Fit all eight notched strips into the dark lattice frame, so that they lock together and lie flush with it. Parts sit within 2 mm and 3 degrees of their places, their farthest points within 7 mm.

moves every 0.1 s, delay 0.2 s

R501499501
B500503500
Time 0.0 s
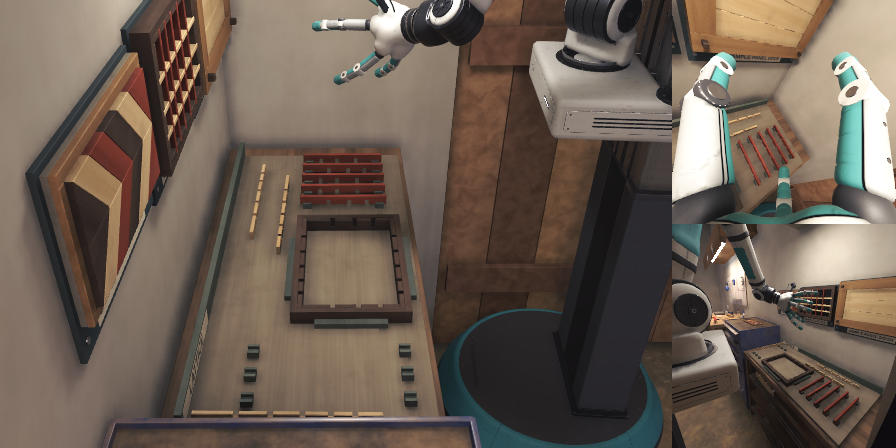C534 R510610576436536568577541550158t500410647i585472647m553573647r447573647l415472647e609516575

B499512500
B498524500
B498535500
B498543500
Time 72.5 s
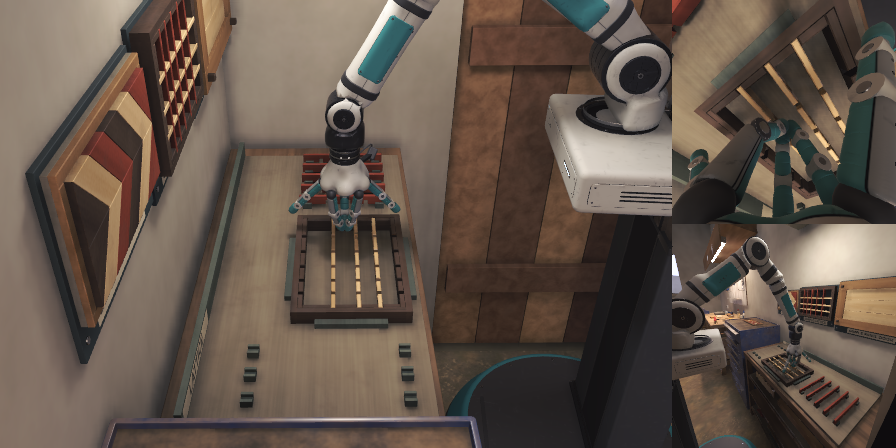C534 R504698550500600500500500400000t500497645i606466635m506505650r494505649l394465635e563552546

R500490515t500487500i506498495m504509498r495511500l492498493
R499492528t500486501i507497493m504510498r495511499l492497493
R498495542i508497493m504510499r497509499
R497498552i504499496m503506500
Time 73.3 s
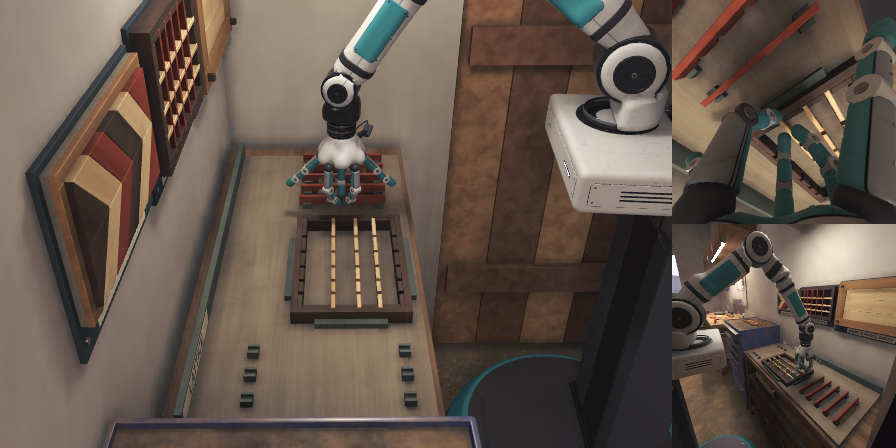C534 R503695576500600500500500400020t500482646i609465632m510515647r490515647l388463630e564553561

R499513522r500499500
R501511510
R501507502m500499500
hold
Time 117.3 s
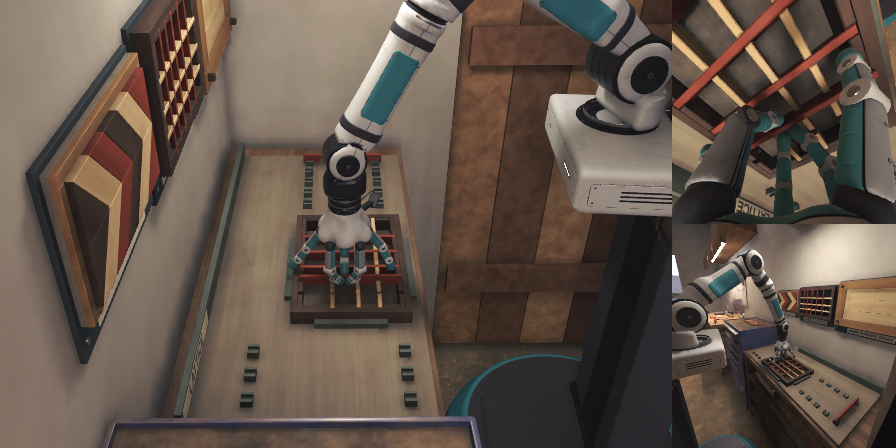C534 R504703513500600497500497400014t500485646i591470645m508512646r491512646l400468640e560556527

R523489505504501500500i513496491r499501500l492498493
R529493506506500500500i511496491l494498494
R531497506507500500500i509497493l496499497
R524500505506500500500l498499498
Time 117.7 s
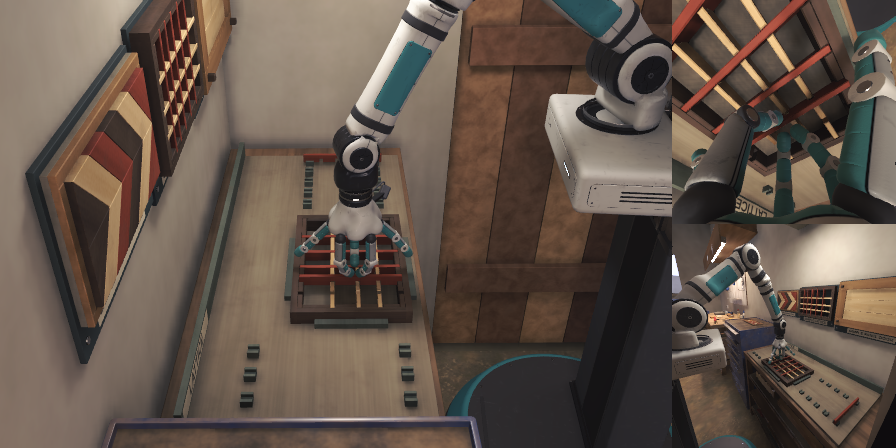C534 R512699515500600502500502400016t500484646i607465634m509513646r490513646l393465634e566550527

R514501504504500500500i503499497l496499497
R507503502502500500500l496499496
R503504501l497499497
R501505500i501500499l498499498
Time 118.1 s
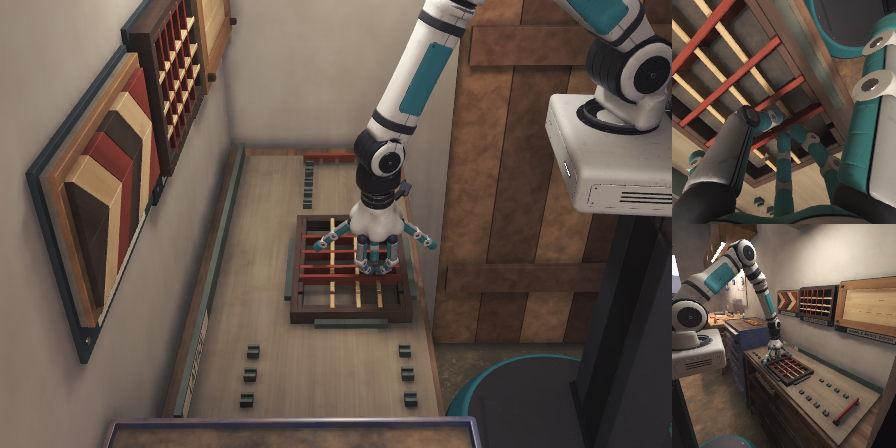C534 R519700516500600508500508400017t500484647i612464630m509513646r490513646l389464631e568549525

R501507500l497499497
R501509500
R501509500r500501501l498499498
R501506501m501501501
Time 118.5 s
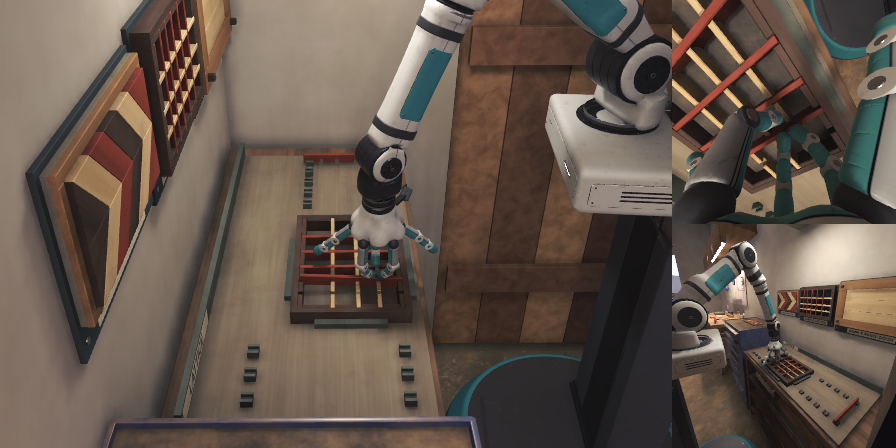C534 R519703516500600508500508400016t500484647i613464629m509512646r490513646l388464630e566551524

R502505501
R502505501
Rm501503502r499503502
Rm501504503r499504503
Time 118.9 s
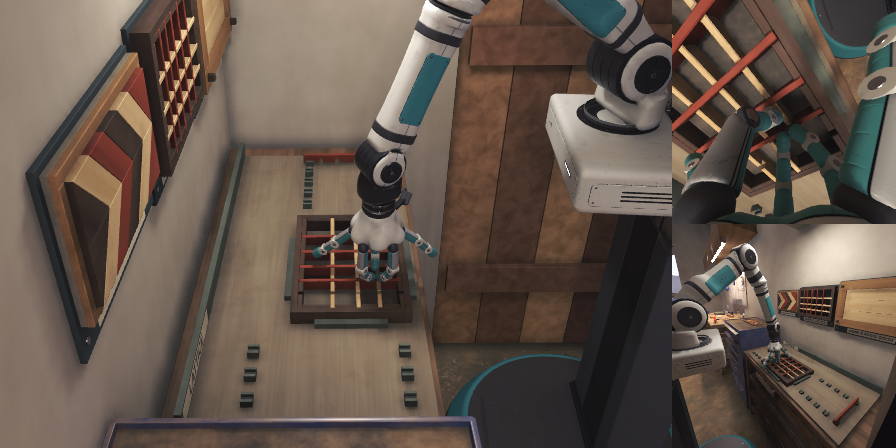C534 R519704515500600508500508400014t500484647i613464629m509511645r491511645l387463629e565552524

Rm501505503r499505503
R502504502
R502501502m502506503r498506503
R502498502m502507504r498506504
R501496502r498506503
R501493502501501500500
R501484508500505500500r499503501
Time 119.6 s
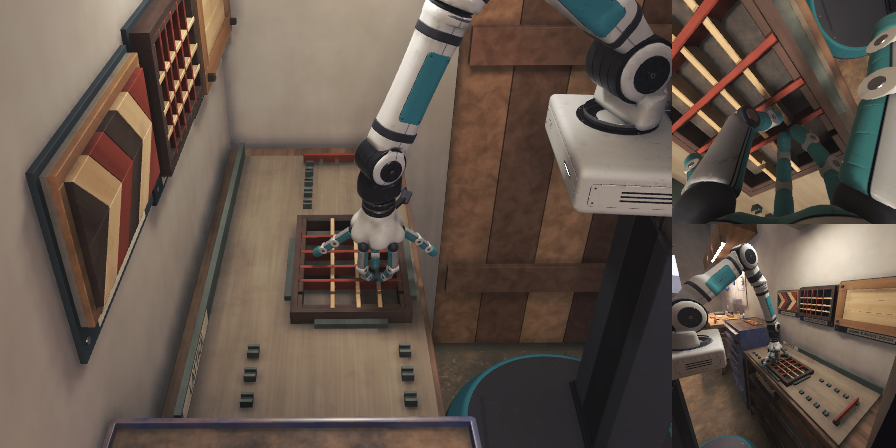C534 R519703516500600508500508400019t500484647i613464629m510515648r490515648l387463629e566551524

R500476517499512500500m500499499r501498499
R498479531499522500500m499497498r501497498
R496488542499530500500
R495495548498534501500m499498499
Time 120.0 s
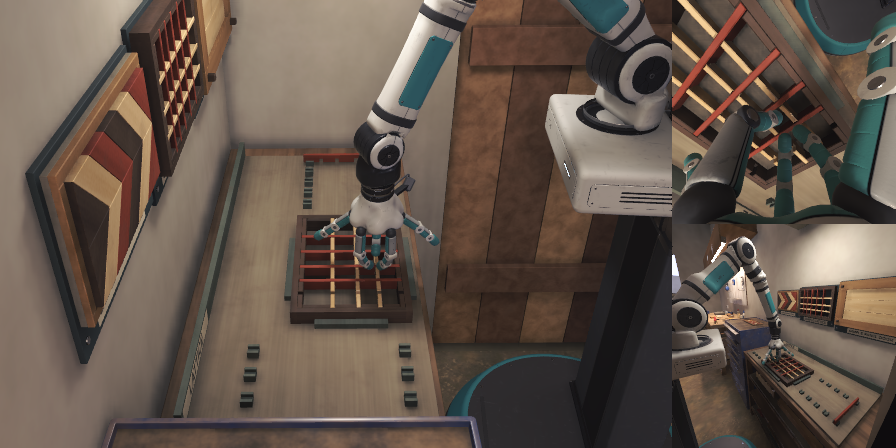C534 R518696523501600508482508402020t500484647i613464629m510516648r490516648l387463629e569546529

R495498549498534501500r500499500
R496499549499534501500
R496500549500535501500
R497500549500535501500
